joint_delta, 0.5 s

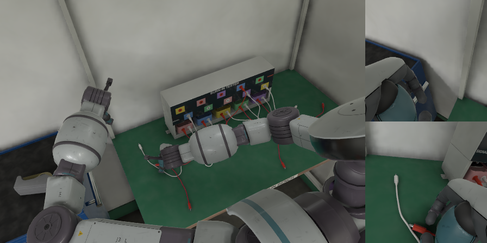R joints 70 4 -92 74 22 -76 119, 715 212 7, 11 27 -96, 86 -51 -4, 7, tips 24 39 133, 26 78 135, 9 55 93. L joints 82 55 -70 90 54 -77 91, 817 390 297, 13 -32 -94, -64 -75 16, 7, tips 24 -39 133, 26 -78 136, 8 -55 93. Torso joints 554. Base. Camera -124 405 1190, 64 -25 -73, -43 -90 -8

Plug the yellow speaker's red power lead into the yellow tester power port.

R495481502466496514494501t500500500i500500500m500500500 L500500500500500500500499t500500500i500500500m500500500 B500500500
